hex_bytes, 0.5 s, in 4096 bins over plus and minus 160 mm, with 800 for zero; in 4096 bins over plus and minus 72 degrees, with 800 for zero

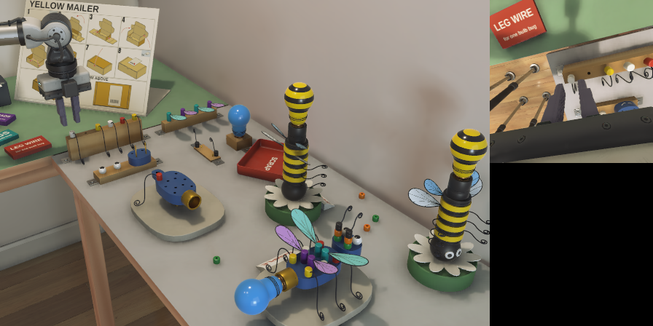R -425 621 1257, -2 100 3, 82 0 57, 21. Base. Camera 1493, 0 51 86, 100 0 0

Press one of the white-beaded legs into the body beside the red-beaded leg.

805807973800800800CE8800800800
